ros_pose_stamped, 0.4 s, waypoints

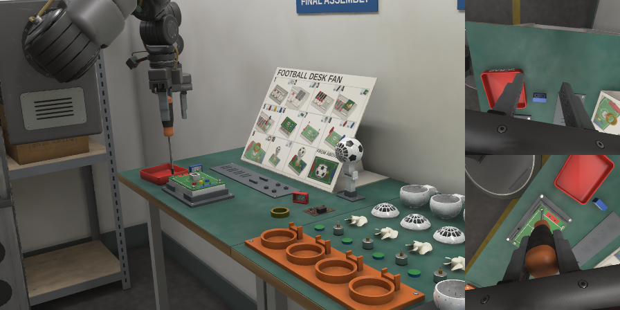R 331 78 203, 0 1 -100, 49 87 1, 29. L 412 310 152, 0 0 -100, 100 0 0, 48. Base. Camera -32 -1339 469, 34 91 -25, 93 -37 -6
right_pose: {position: {x: 0.3314, y: 0.0782, z: 0.2026}, orientation: {x: 0.253, y: 0.968, z: 0.004, w: 0.001}}
right_gripper: {position: 0.0289}
left_pose: {position: {x: 0.4117, y: 0.3098, z: 0.1519}, orientation: {x: 0.706, y: 0.708, z: 0.000, w: 0.001}}
left_gripper: {position: 0.0483}
base: {forward: 0.0000, left: 0.0000, turn_left: 0.000}

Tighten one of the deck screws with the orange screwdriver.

right_pose: {position: {x: 0.3324, y: 0.0782, z: 0.1944}, orientation: {x: 0.402, y: 0.916, z: 0.006, w: 0.001}}
right_gripper: {position: 0.0211}
left_pose: {position: {x: 0.4114, y: 0.3098, z: 0.1519}, orientation: {x: 0.706, y: 0.708, z: 0.000, w: 0.001}}
